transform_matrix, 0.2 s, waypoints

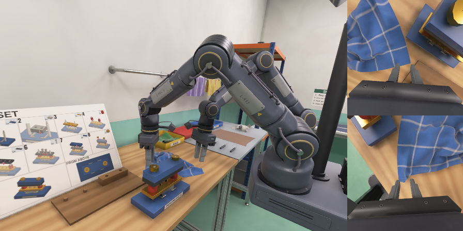R 381 149 70, 3 7 -100, 92 -40 0, 27. L 504 335 70, -6 -3 -100, -46 89 0, 28. Base. Camera 45 832 406, 58 -79 -20, -79 -60 9
right matrix: 0.399 0.916 0.030 0.381 0.914 -0.401 0.068 0.149 0.074 0.000 -0.997 0.070; gripper: 0.027
left matrix: -0.888 -0.456 -0.061 0.504 -0.455 0.890 -0.034 0.335 0.070 -0.002 -0.998 0.070; gripper: 0.028
base: 0.000 0.000 0.000

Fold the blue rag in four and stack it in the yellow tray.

right matrix: 0.359 0.933 0.023 0.380 0.931 -0.360 0.059 0.149 0.063 0.000 -0.998 0.066
left matrix: -0.888 -0.456 -0.056 0.504 -0.455 0.890 -0.029 0.334 0.063 -0.001 -0.998 0.065
